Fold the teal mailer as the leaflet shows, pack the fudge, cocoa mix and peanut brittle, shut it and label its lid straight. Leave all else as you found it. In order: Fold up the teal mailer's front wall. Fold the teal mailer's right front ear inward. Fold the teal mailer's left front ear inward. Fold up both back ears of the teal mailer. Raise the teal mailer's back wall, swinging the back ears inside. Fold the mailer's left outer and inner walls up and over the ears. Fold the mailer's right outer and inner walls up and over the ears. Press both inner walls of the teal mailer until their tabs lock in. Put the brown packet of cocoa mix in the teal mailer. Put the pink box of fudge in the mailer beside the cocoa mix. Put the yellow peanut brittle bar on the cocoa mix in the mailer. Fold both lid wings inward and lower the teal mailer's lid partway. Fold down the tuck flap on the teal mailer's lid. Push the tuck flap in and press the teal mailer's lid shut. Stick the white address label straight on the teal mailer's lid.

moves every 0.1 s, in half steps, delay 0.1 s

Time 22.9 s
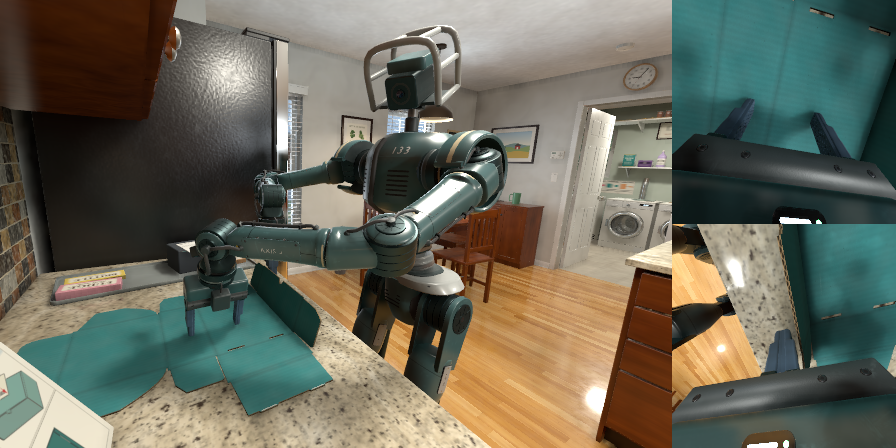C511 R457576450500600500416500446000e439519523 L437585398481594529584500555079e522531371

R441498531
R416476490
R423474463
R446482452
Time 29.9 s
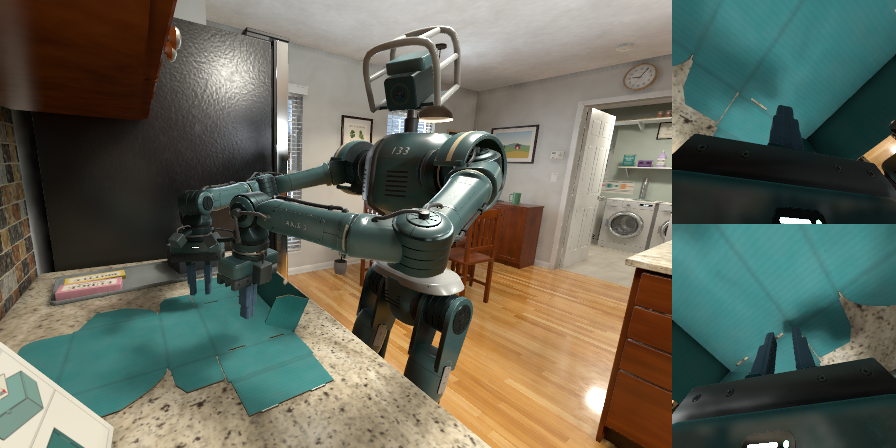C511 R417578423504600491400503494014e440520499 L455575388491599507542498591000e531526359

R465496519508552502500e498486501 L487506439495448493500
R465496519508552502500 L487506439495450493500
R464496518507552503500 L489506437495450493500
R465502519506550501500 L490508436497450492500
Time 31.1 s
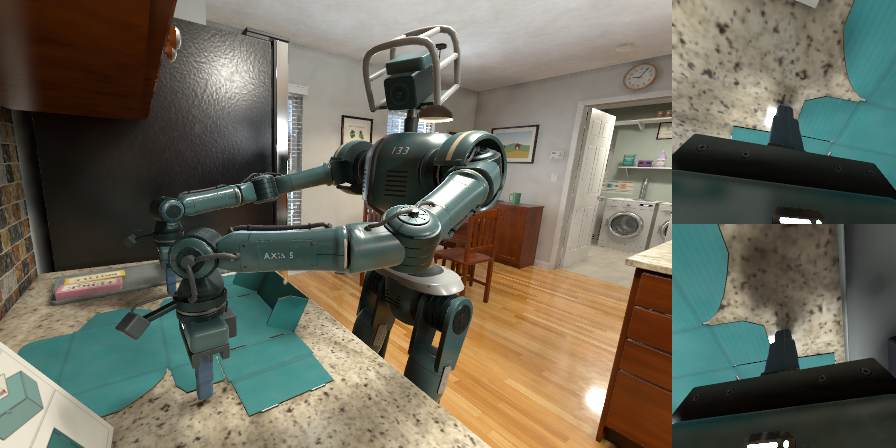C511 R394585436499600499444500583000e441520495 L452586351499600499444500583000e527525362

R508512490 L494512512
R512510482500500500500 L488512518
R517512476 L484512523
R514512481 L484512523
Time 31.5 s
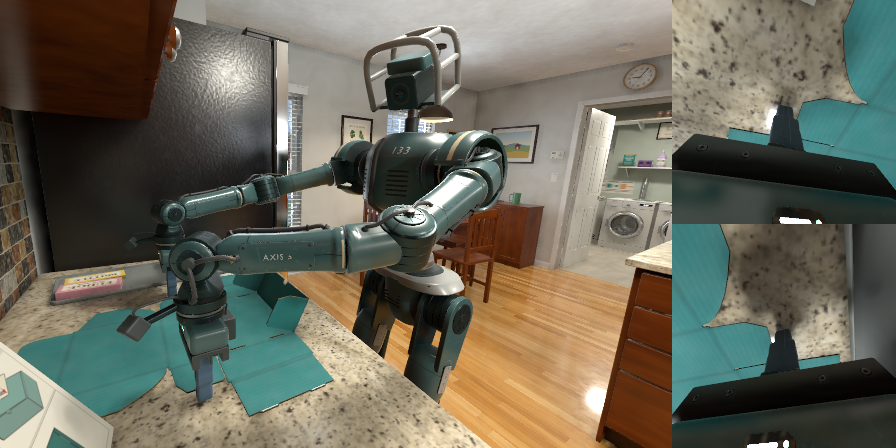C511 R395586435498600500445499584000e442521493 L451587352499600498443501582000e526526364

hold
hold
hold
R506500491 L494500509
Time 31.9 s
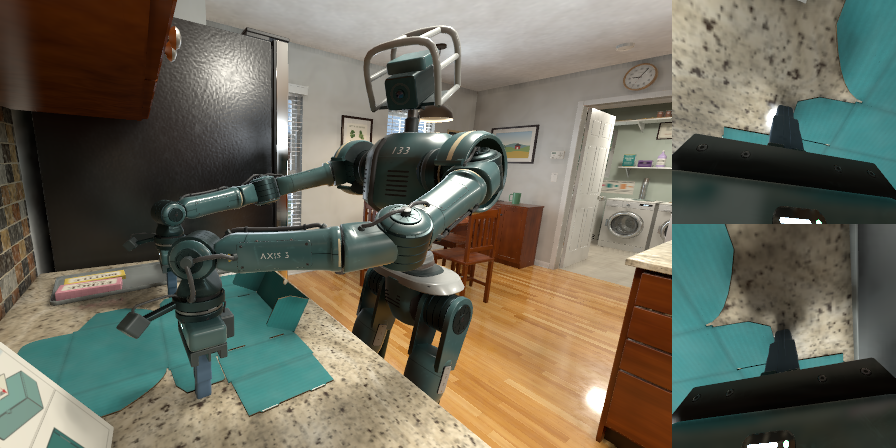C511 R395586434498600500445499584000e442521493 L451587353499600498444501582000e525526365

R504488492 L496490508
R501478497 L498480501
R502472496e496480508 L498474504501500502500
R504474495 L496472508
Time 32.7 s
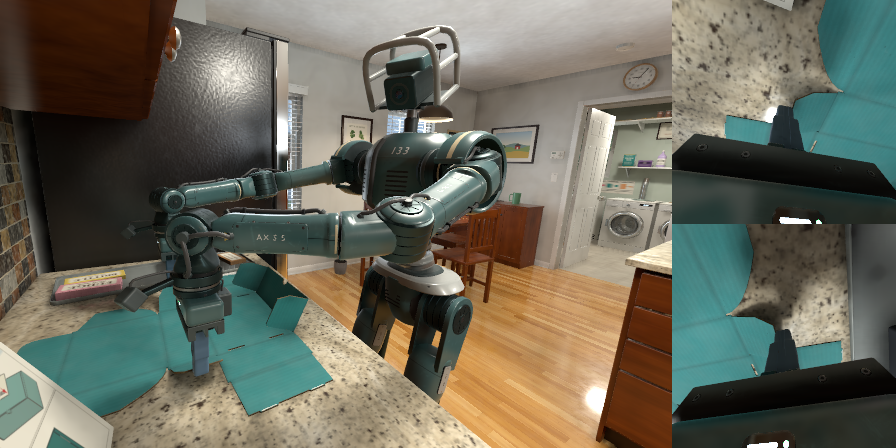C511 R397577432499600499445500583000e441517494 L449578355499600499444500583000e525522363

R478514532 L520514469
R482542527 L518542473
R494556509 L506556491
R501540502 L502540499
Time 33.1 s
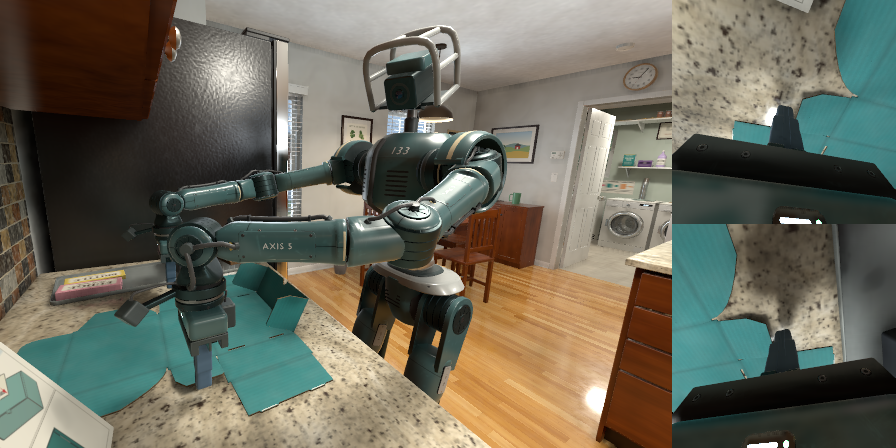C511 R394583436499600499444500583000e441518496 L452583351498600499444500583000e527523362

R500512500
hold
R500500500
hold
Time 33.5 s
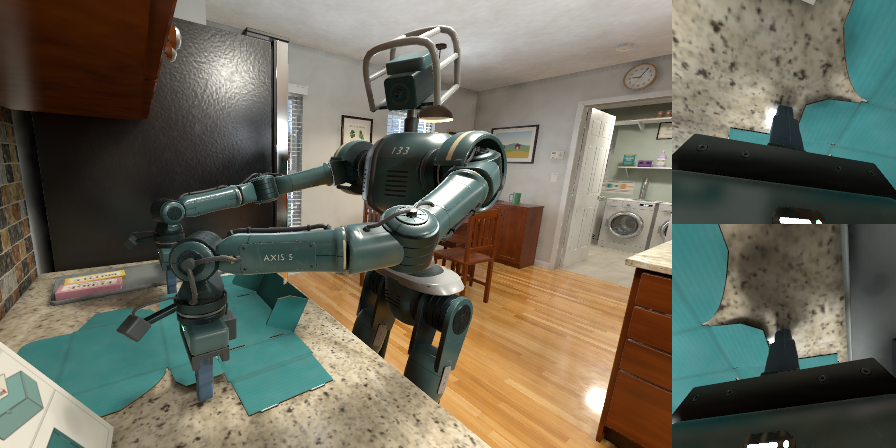C511 R394586436499600499444500583000e441521495 L452586351498600499444500583000e527526363

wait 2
R503500501 L503498501
hold
R501500502 L501500502
hold
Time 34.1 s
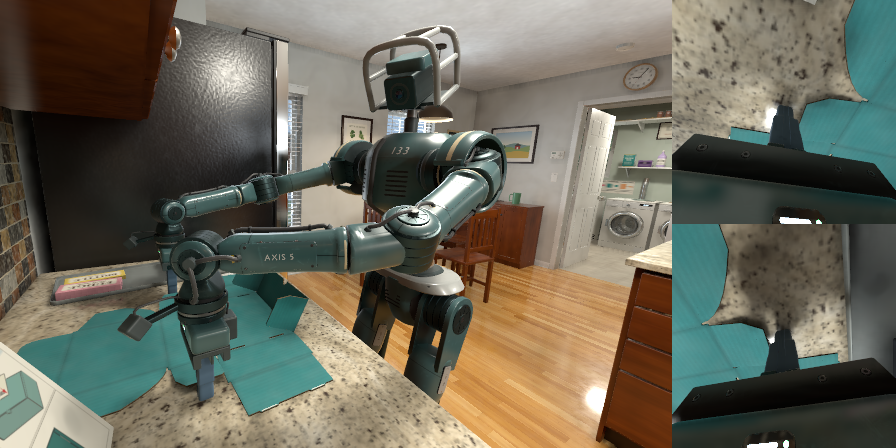C511 R395586436499600499444500583000e441521496 L452586351498600499444500583000e528526362

hold
R509502492502500499500 L494502512502500499500
R515502483502500496500 L489502522502500496500
R511496485 L489494520
R506484491 L492484510
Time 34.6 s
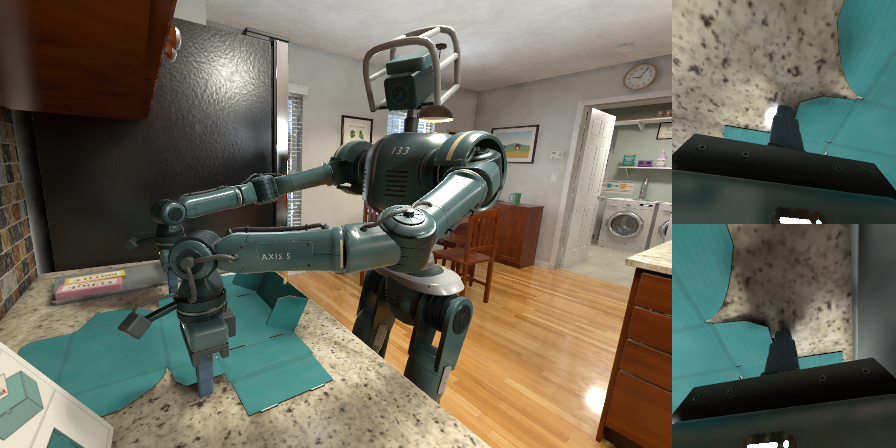C511 R397586434500600500444500583000e442521493 L451586354500600500444500583000e525525365

R509472489 L494474512
R511464485 L490466517
R514466478 L488466521
R516470474497500499500 L481468525504500502500
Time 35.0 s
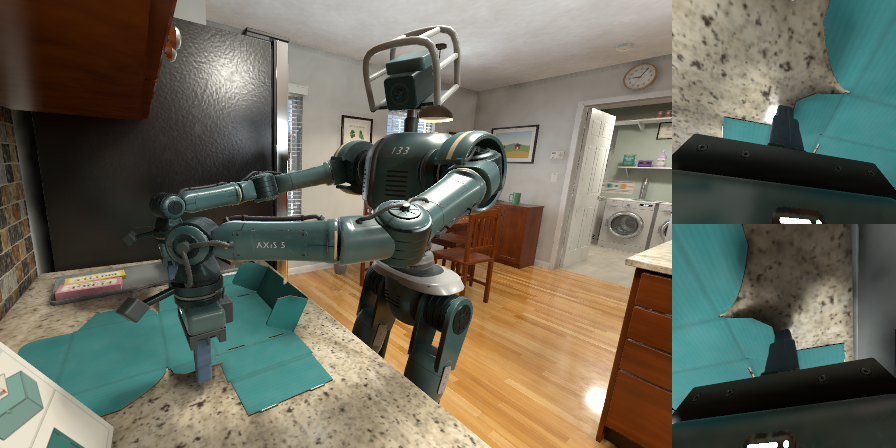C511 R398581433500600501445500583000e441519493 L450581356500600499444501583000e524523364

R522474465491500494500 L477472533509500506500
R528476456485498489500 L471478542515500511500
R534484447481498486500e502496492 L465486551520500515500
R536490446478500486500 L461492553522500514500
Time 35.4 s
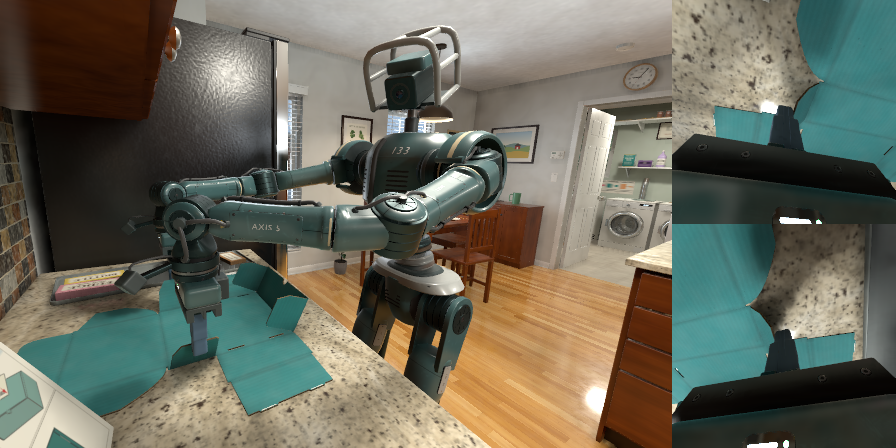C511 R402574426504600495445507583000e441517492 L445574362496600505444493583000e522521365

R536494446477500484500 L464496554522500514500
R535506449477500484500 L466506553523500516500e495510511
R532520451479500488500 L467522547519500514500
R528534456486500490500 L471534542514500510500
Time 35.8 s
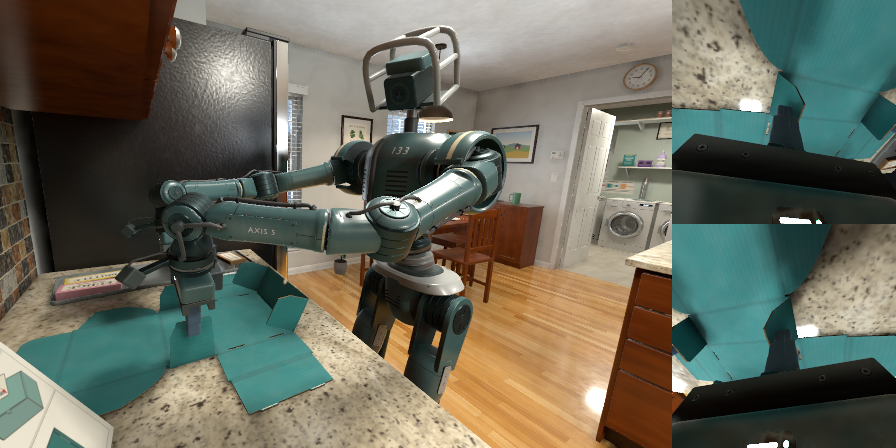C511 R411574413516596477447528580000e443520489 L437574375484596524446472579000e520524369

R522542468492500496500 L478542535509500506500
R514546478 L484544523
R508534487 L491534511
R504520495 L496520505
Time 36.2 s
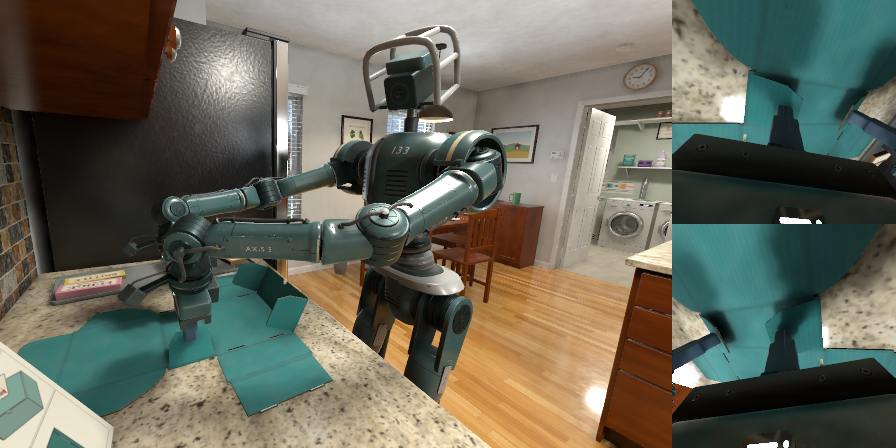C511 R415583407519594472448534578000e446524485 L432583382481594529447465578000e517528375

L500508500
hold
hold
R509482506502500503540 L505482497496500501500
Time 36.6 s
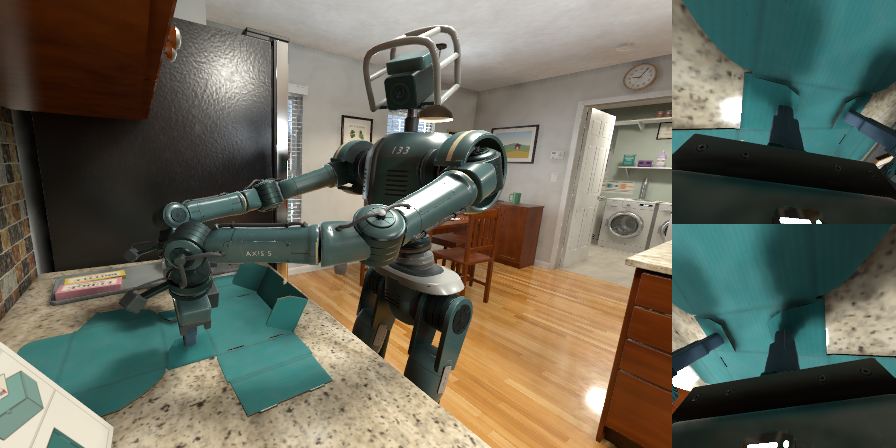C511 R415584406518594472448534578000e446525484 L432583382481594529447465578000e517528375

R522462511504502509540 L512456492491498504500
R542466515509504523540 L514446485483496507500
R563484515513504533540e483490543 L512452482477494509500
R570500520516504530540e489490530 L508456480475494510500
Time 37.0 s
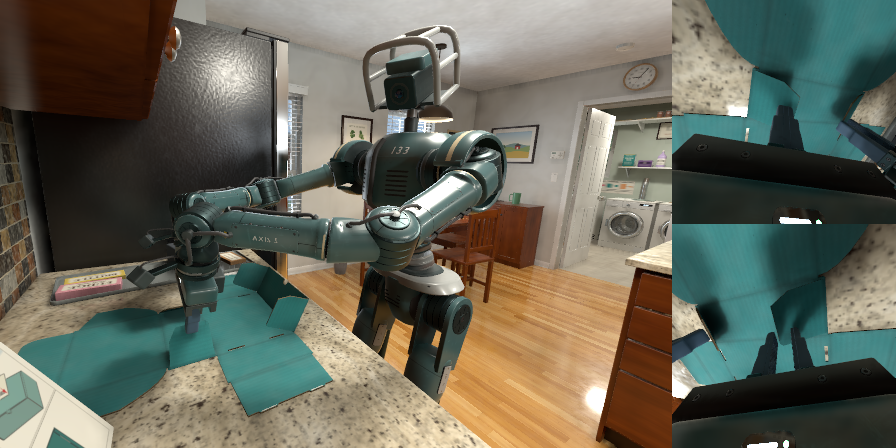C511 R422578409506597476446523581025e443524492 L434575380477595519447471580000e522527369

R567508527516502523540e494494516 L507460475475494510500
R560514534515500514532 L501464466480496506500
R552518537515500507500 L492468457486496505500
R536526528511500502500 L482480452
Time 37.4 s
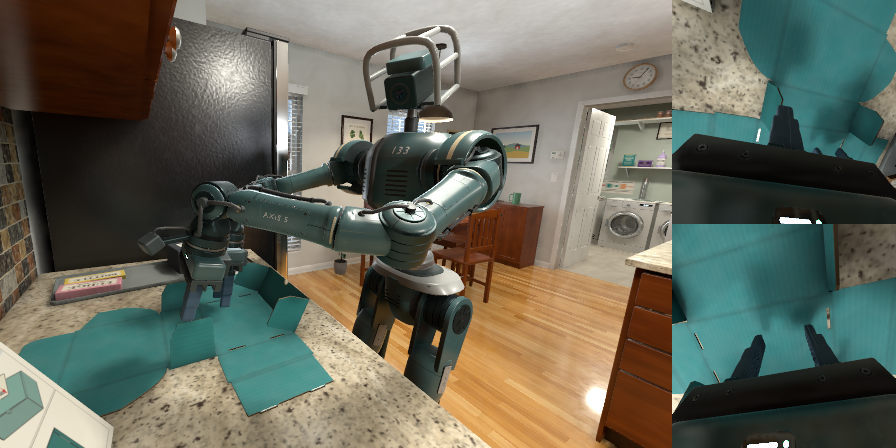C511 R437580416489599489444503583065e442523498 L434565372469595500445482581000e525523363

R520530515507500500500 L473492450498500501500
R507534507 L464510454
R503534501 L462522463
R500524500 L476516480
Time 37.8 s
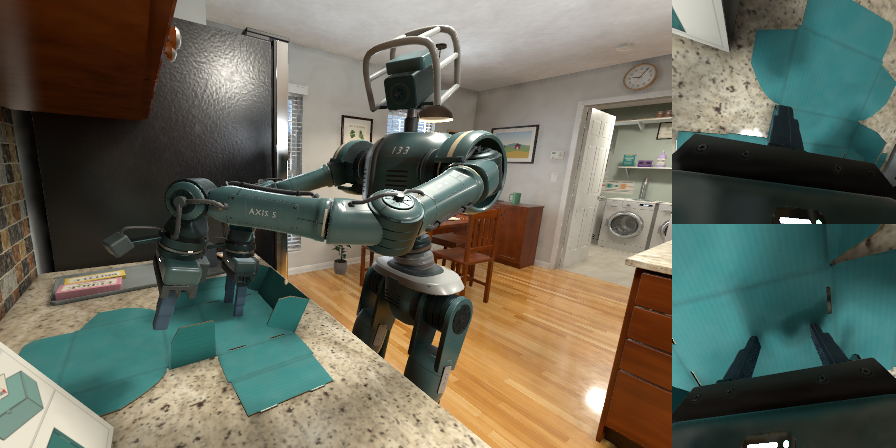C511 R440585418488599492445500583070e442526498 L428566363469595500445482582000e521520366

L490508492
R500524500
hold
hold
hold
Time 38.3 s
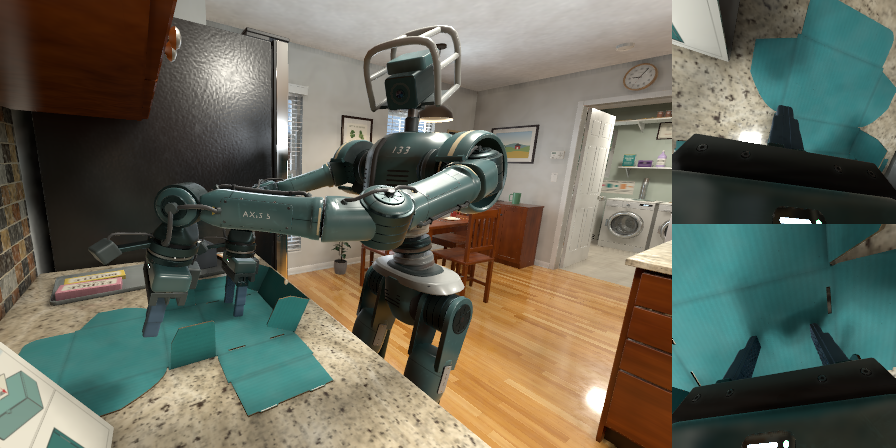C511 R440585418488599492445500583070e442526498 L427567362469595500445482582000e518519369

L496504498
L496506498
hold
hold
hold
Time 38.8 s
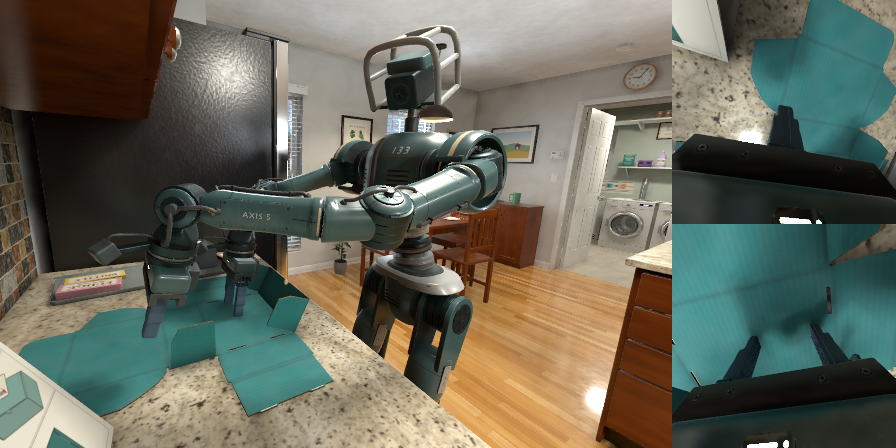C511 R440585418488599492445500583070e442526498 L426568361469595500445482582000e518519370

L505532504
L512556511500502500500
L516542513e520522484
L516510513
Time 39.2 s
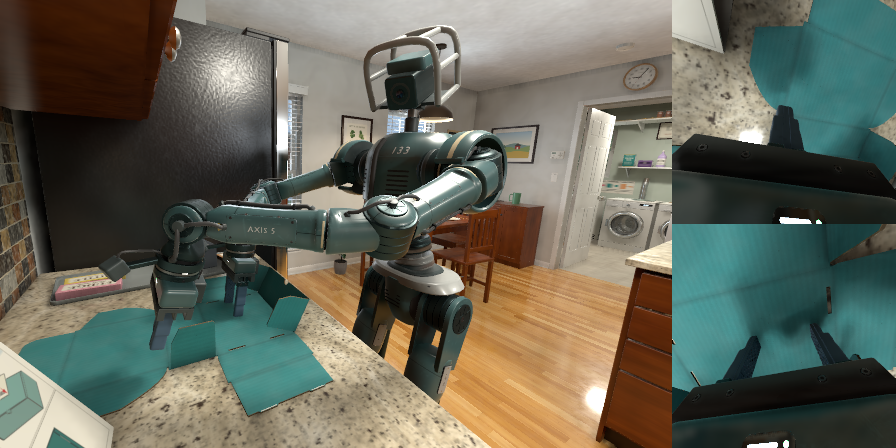C511 R440586418488599492445500583070e442526498 L429575364469595500446482582000e521524368

L514490510494500499500
L514482510491500497500
L519474514488500496500
L528468520485500496500
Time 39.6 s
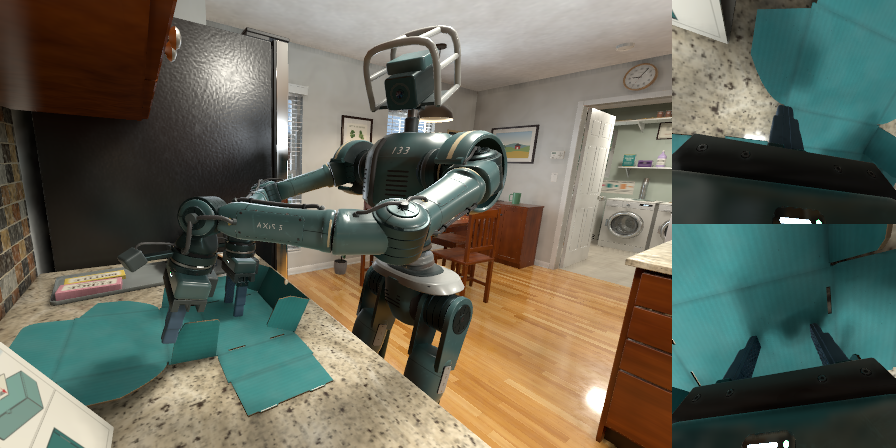C511 R440586418488599492445500583070e442526498 L433571366469595493445488583000e524523364

L536468524482500495500
L543476531482500495500
L550492534488500496500
L553502534493500500500
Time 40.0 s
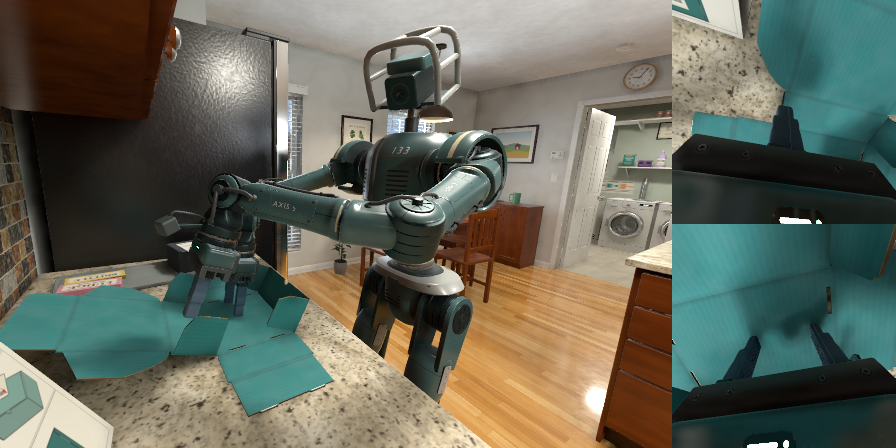C511 R440585418488599492444500583070e442526498 L442564372469593481445499584000e529522359

L548504530496498505500
L544506528496498505500
L540516526496500505500
L532518522498502504500e524508489
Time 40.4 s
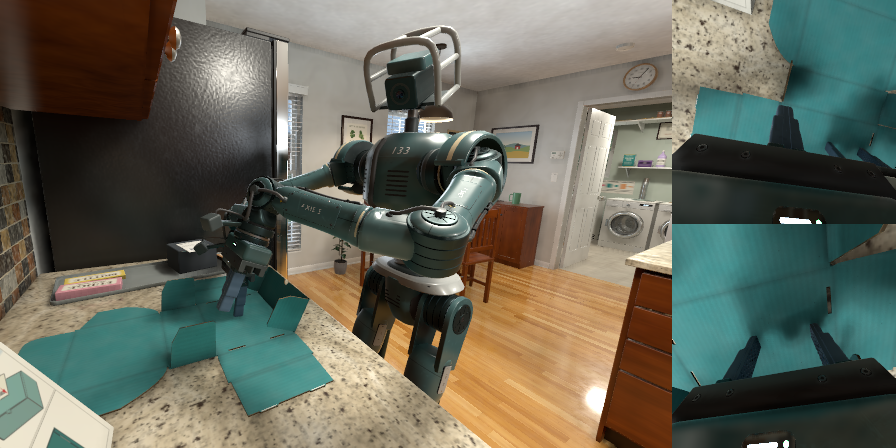C511 R440585418488599492444500583070e442526498 L452565379465591477445500583000e537526356

L518514512498500501500
hold
hold
L497502499
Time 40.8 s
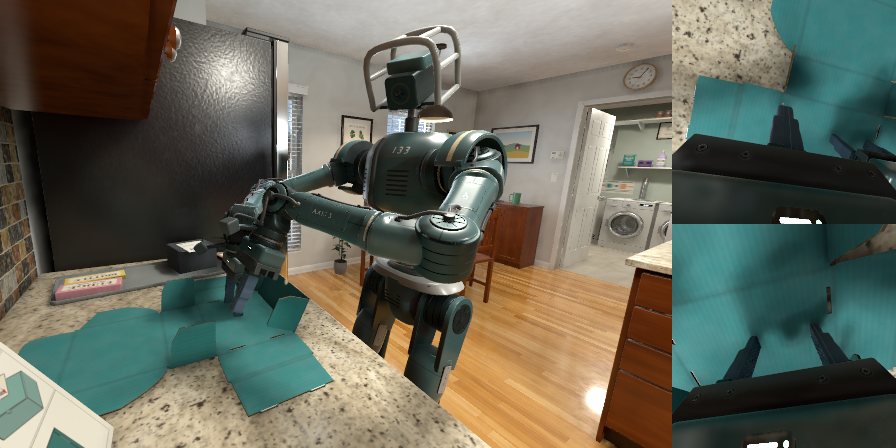C511 R440585418488599492444500583070e442526498 L455566381464590476445500583000e538526355

L503502493502500496500
L534508465503500483500
L567516435505498468500
L579522424506496462500
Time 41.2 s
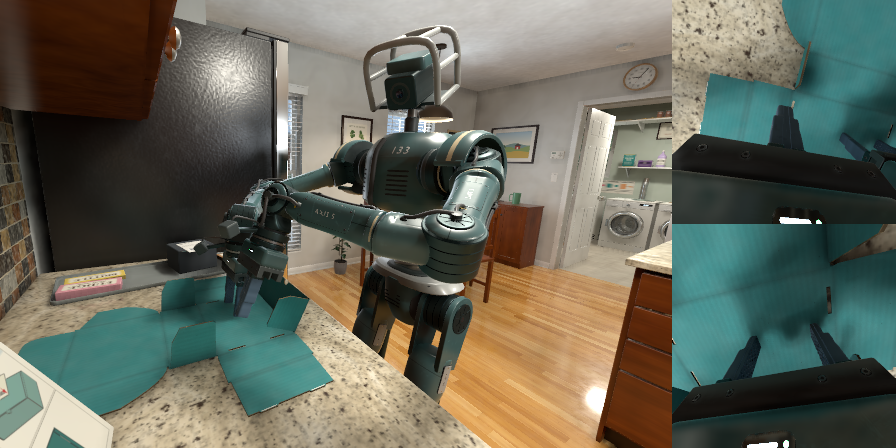C511 R440585418488599492444500583070e442526498 L463568374476595478445505583000e543525352

L579528424506496462500
L576540426502496464500
L571550427500496468500e537496484
L571556430500496471500
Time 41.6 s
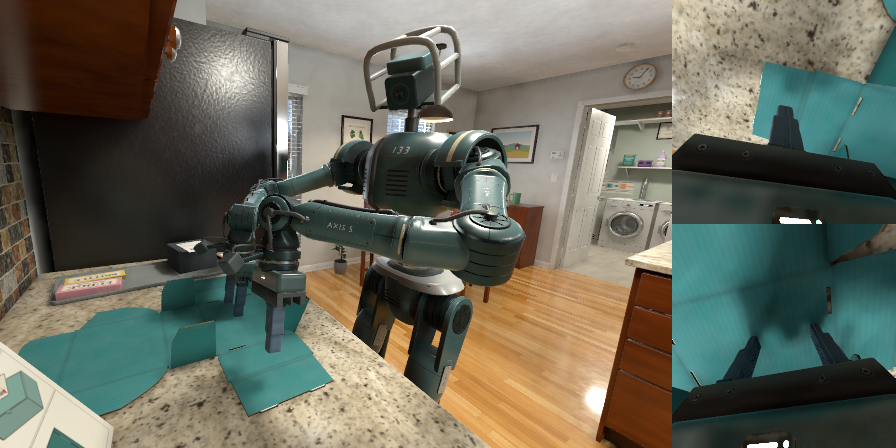C511 R440585418488599492444500583070e442526498 L478575359499598479445517582000e549524349

L564554434499496474500
L538544460499498484500
L510530486
L495520503
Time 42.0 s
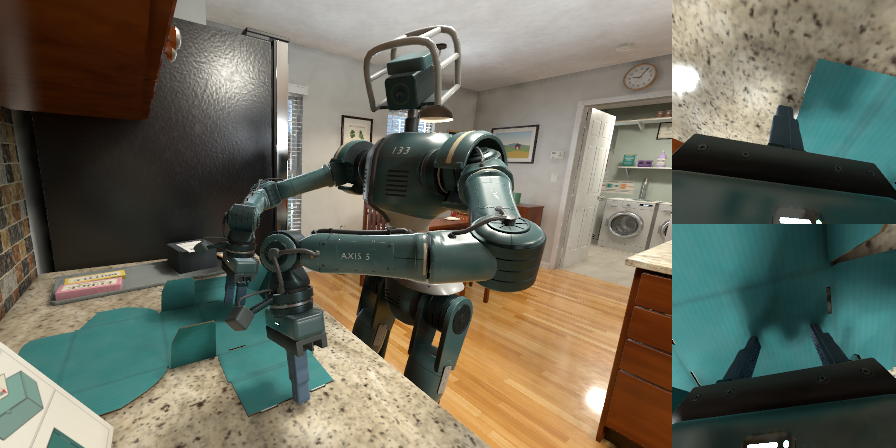C511 R440585418488599492444500583070e442526498 L489585348514597479447525581000e555525347

L491514511
L485510517
L481510522
L484510519
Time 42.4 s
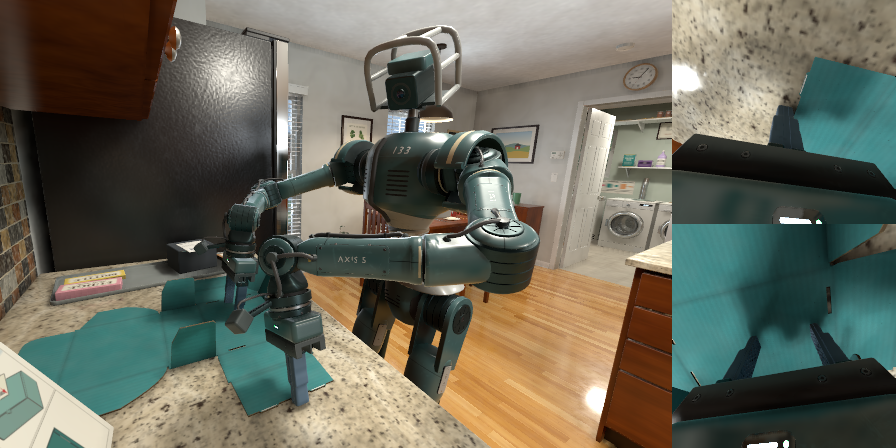C511 R440585418488599492444500583070e442526498 L488586350515596477446527580000e553527348

hold
L491510511504500502500
hold
L490508510
L493498507
L495486503
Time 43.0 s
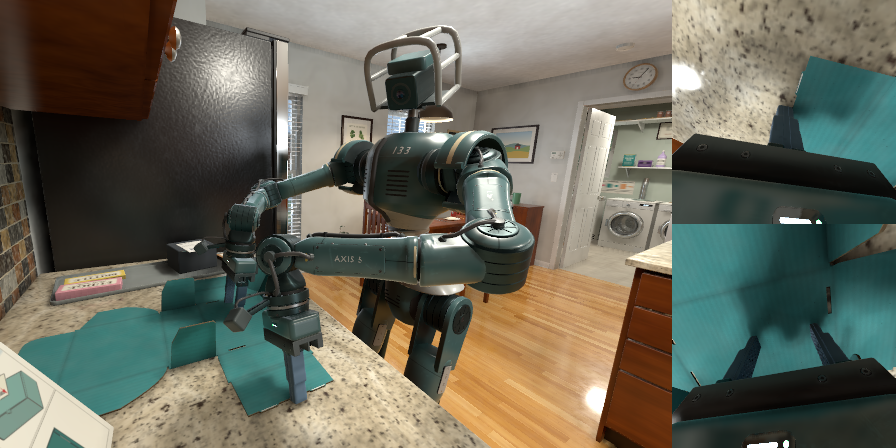C511 R440585418488599492444500583070e442526498 L487586350515596477446527580000e552527348

L495470503
L493460507
L489452512505500504500
L486448515509500506500
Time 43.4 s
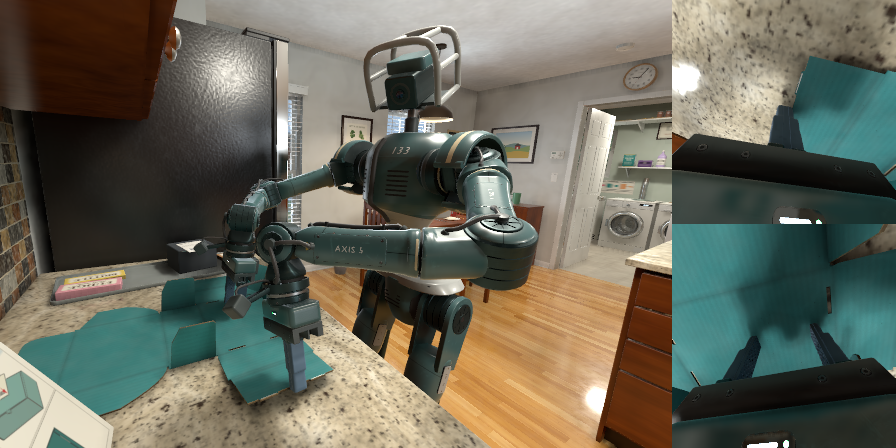C511 R440585418488599492444500583070e442526498 L487579351514597478446526580000e553524347

L480440524514500510500
L475434531518500512500e495474493
L469434540519500514500
L465440544518500512500
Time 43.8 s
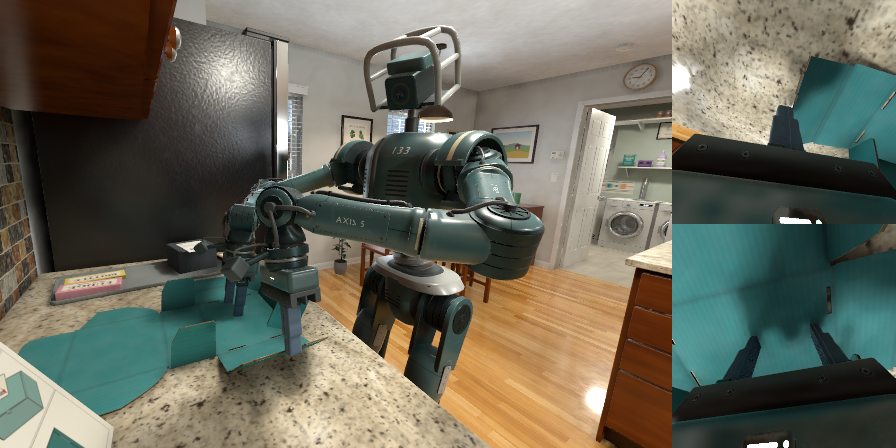C511 R440585418488599492444500583070e442526498 L484565356508599489445514582000e552519346

L474464530513500508500
L488488511
hold
hold
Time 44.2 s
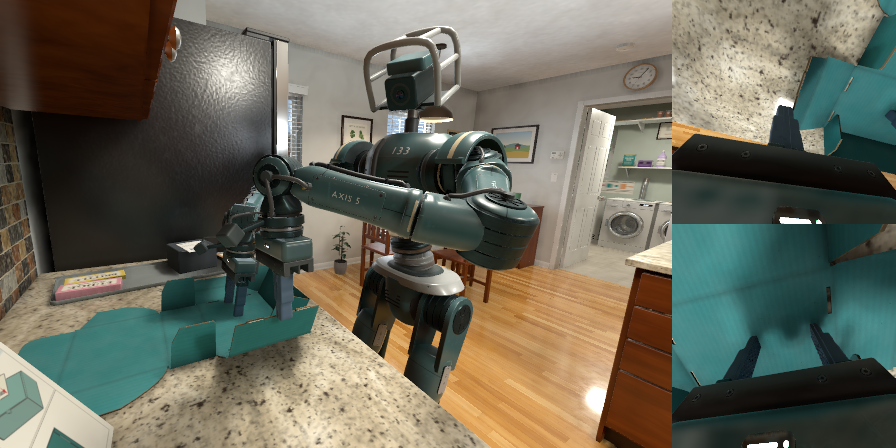C511 R440585418488599492444500583070e442526498 L480559361503600496444505583000e550518346

L476500468500500507500
L451498439502500513500
L419502442501500516500
L394508459501500519500
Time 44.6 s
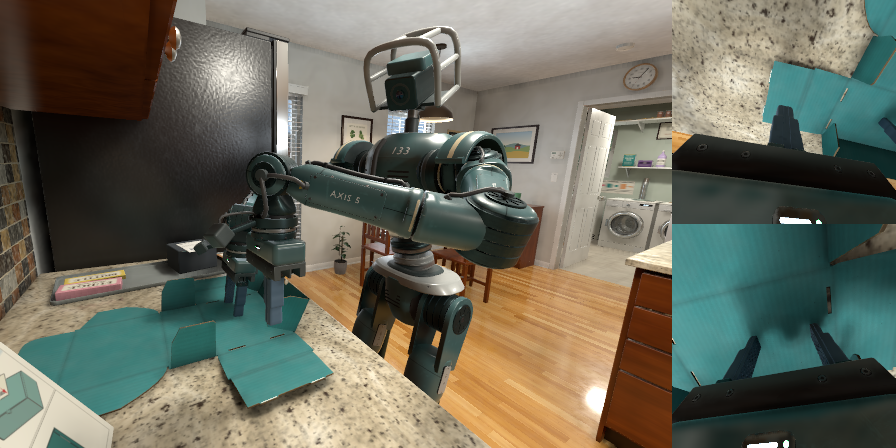C511 R440585418488599492444500583070e442526498 L473558354496600497444501583000e547518348

L383512474499500520500
L382516484500500522500
L387528505499500523500
L393542528499498523500e444508546
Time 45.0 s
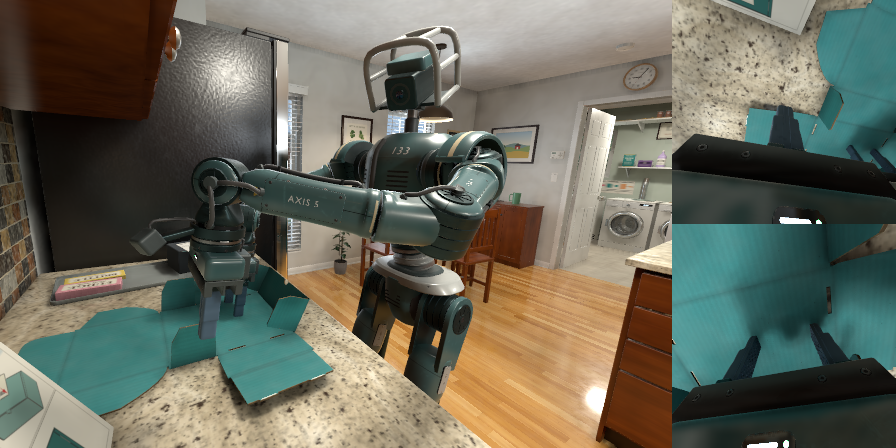C511 R440585418488599492444500583070e442526498 L451560349484599498445493583000e535517354

L403550540498498521500
L419550541498498518500
L451552541
L477552537
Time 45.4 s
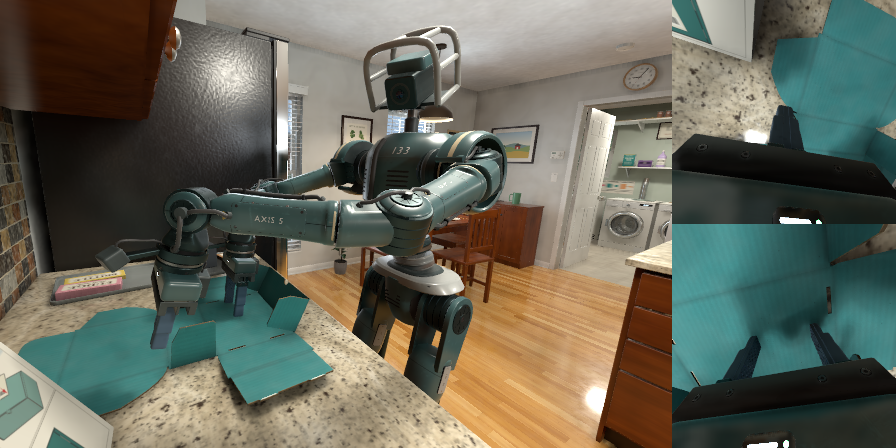C511 R440585418488599492444500583070e442526498 L430571358469595497445484582000e522522366

L490532521499500503500
L496514508
hold
hold
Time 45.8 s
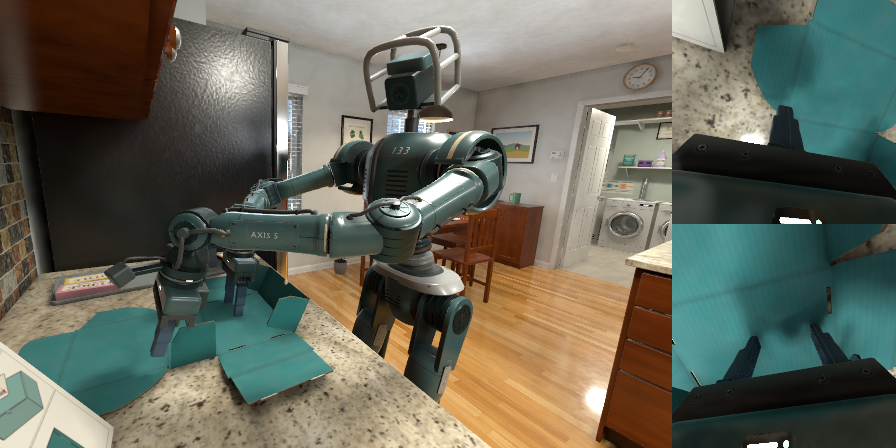C511 R440585418488599492444500583070e442526498 L428577362467594497445484582000e521524368

L507502507
L517502515499500498500
L518494512494500499500
L517488510490500500500
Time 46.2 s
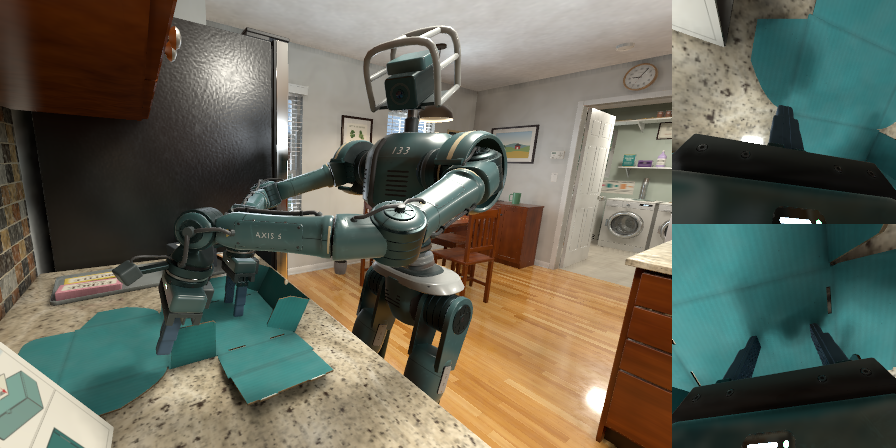C511 R440585418488599492444500583070e442526498 L431575364467594495445485582000e524525365

L519484514487498499500
L524478517484498499500
L532476522483500500500
L537478526483500500500
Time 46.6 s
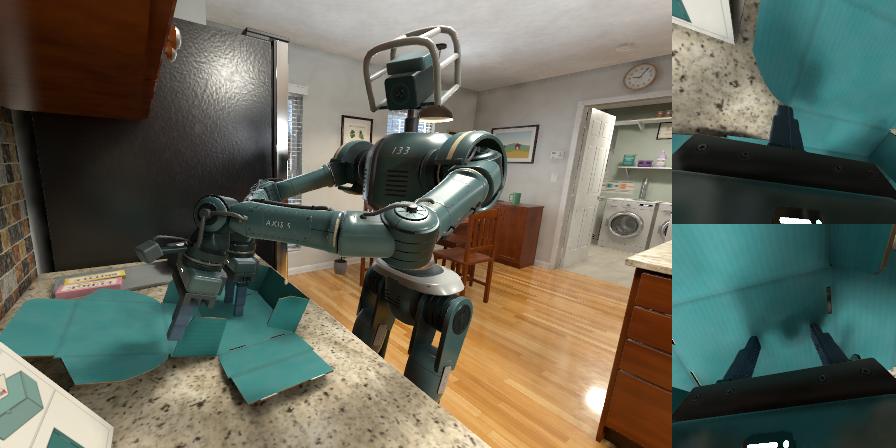C511 R440585418488599492444500583070e442526498 L435569367465592484444493583000e528524361

L541488528486500500500e522494480
L538496527492500503500
L525504519498500501500
hold
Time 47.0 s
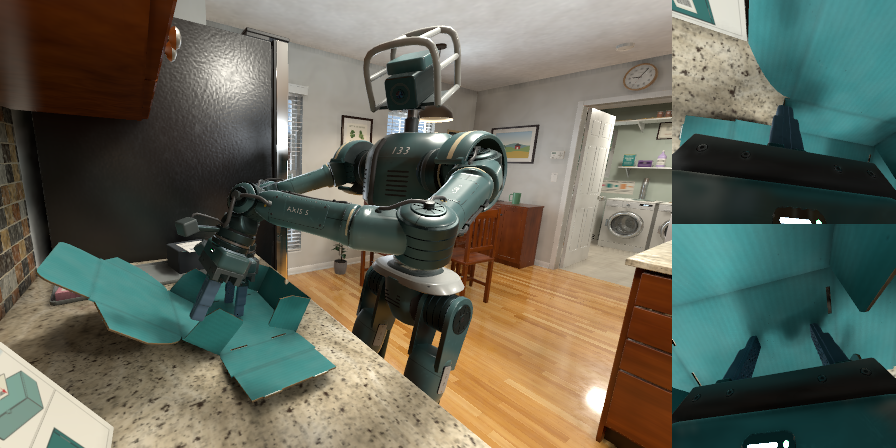C511 R440585418488599492444500583070e442526498 L442565372461588475444499583000e533523357

hold
L503512501
L507512503
L519512514499498498500
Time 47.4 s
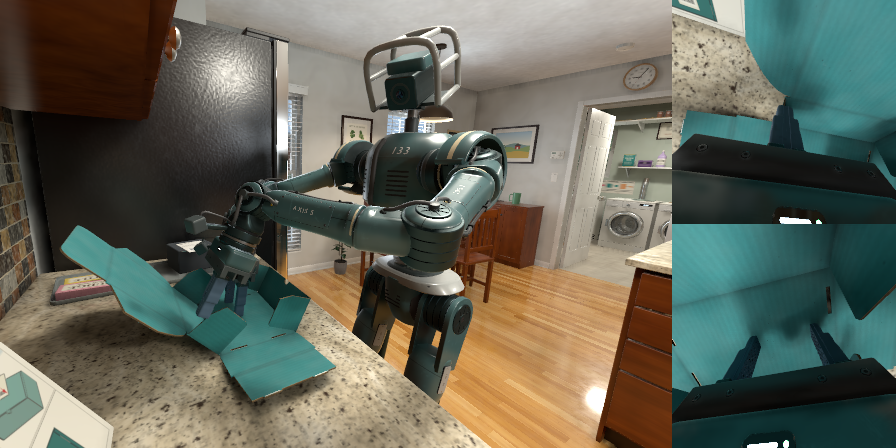C511 R440585418488599492444500583070e442526498 L443565373461588475444499583000e533523357

L533514526497498502500
L539520529495500506500
L540526526495500506500
L532528522496500505500
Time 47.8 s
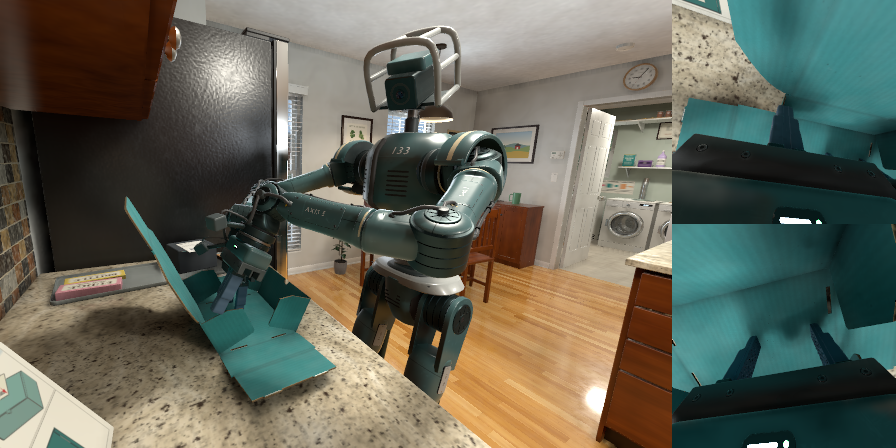C511 R440585418488599492444500583070e442526498 L449565377457586471444499583000e537525355

L523528516497500502500
L512524506
L502520499
hold
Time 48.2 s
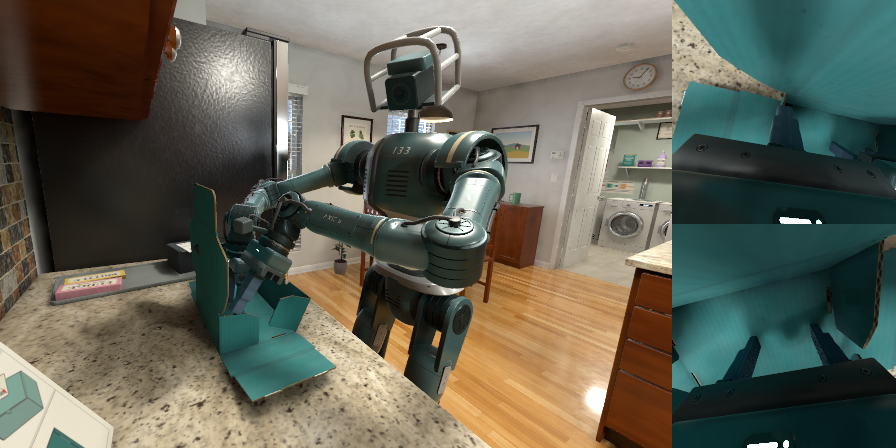C511 R440585418488599492444500583070e442526498 L454567381453582469444500583000e541528354

hold
R501482512502494499492
R504440524503482498500e484464526
R506414527504464499500
R512420531507446500500 L501518497502500499500
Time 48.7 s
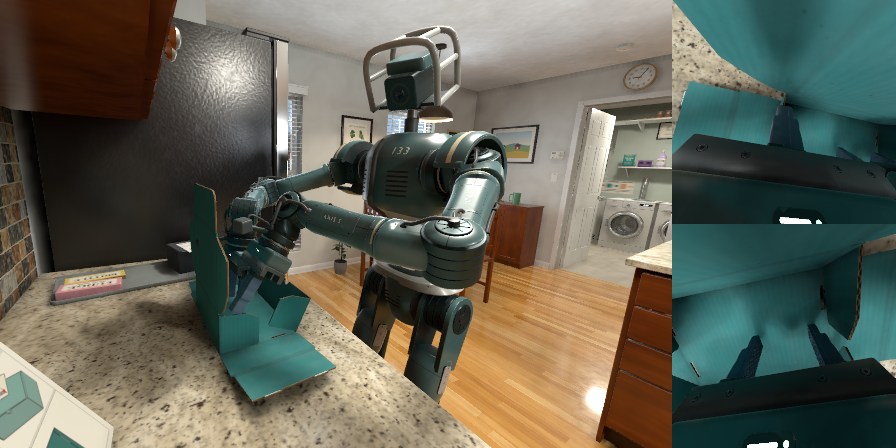C511 R441577422489599493436499577062e440520502 L454567381453583469444500583000e541528354

R510436529507436500500
R506452527509434499500
R501468526510434500500
R496482522507436500500
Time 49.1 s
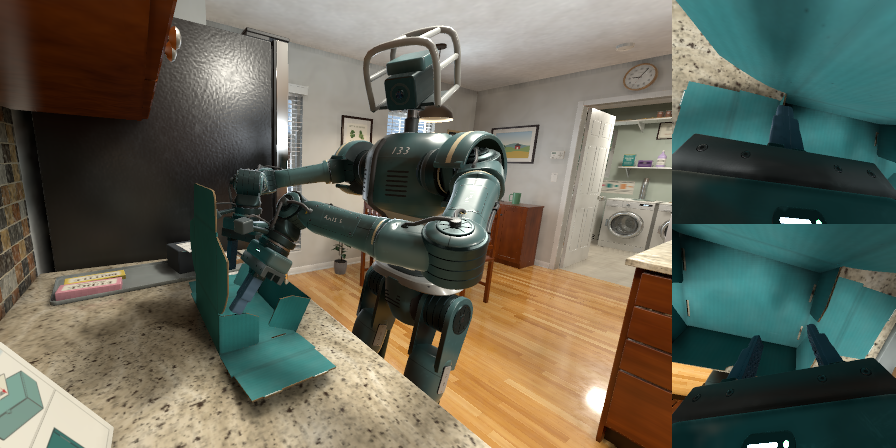C511 R443565428492599494410496544062e438514506 L454567381453582469444499583000e541528354

R493486522507436500500
R491488523507436500500e496482519
R490490524506434498500e497482524
R487494523506434498500
